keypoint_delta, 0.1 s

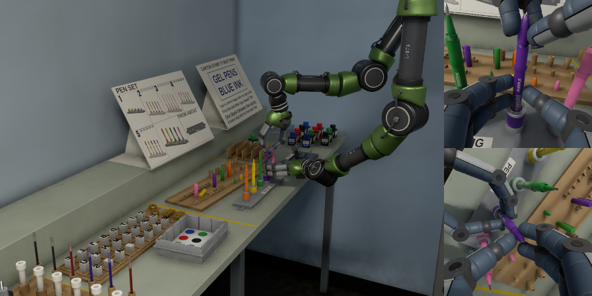R 161 553 1747, -33 94 -7, -91 -34 -23, 0, tips 0 -10 145, 12 9 147, -12 6 146. L 165 622 1739, -88 17 45, 45 0 89, 7, tips 0 12 146, 12 -12 146, -12 -11 147. Base. Camera 1545, 0 30 95, 100 0 0

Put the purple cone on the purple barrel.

R496499476509500534518504554t500502499i500495498m500500500 L500500500497500493503500506t500497498i500503499m500503499 B500500500
